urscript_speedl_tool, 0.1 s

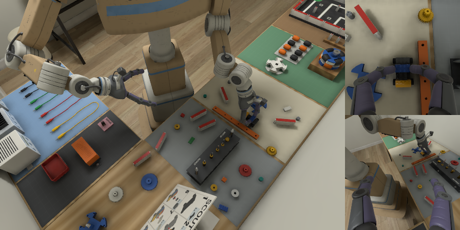R -144 626 504, 75 55 36, 34 16 -93, 126, tips 0 -74 146, 0 74 147. L 280 847 476, 33 89 -32, -68 -1 -73, 27, tips 0 22 130, 0 -22 131. Base. Camera 865, -7 85 52, 100 8 0

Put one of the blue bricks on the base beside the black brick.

speedl(in_tool([0.000, 0.000, 0.000, 0.00, 0.00, 0.00]), a=5) # right
rq_move(0) # right
set_thumb([0.000, 0.000, 0.000]) # right
set_index([0.000, 0.000, 0.000]) # right
speedl(in_tool([-0.011, 0.002, 0.012, 0.00, 0.00, 0.00]), a=5) # left
rq_move(230) # left
set_thumb([0.000, 0.000, 0.000]) # left
set_index([0.000, 0.000, 0.000]) # left
set_base([0.000, 0.000, 0.00])
